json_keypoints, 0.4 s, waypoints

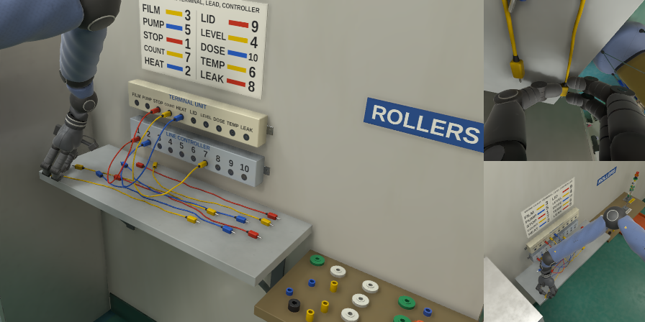R 710 172 9, -29 26 -92, -82 -57 10, 6, tips 0 -15 159, 15 13 160, -15 13 161. Base. Camera 162 -1105 697, 66 61 -43, 70 -72 5
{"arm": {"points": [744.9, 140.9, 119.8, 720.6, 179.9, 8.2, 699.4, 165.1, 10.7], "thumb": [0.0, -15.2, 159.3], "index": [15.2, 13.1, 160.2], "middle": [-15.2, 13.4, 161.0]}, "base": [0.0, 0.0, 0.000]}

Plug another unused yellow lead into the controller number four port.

{"arm": {"points": [744.9, 140.7, 119.4, 719.8, 179.2, 7.9, 700.2, 165.6, 10.2], "thumb": [0.0, -16.6, 158.9], "index": [15.2, 5.8, 160.3], "middle": [-15.2, 13.7, 159.4]}}
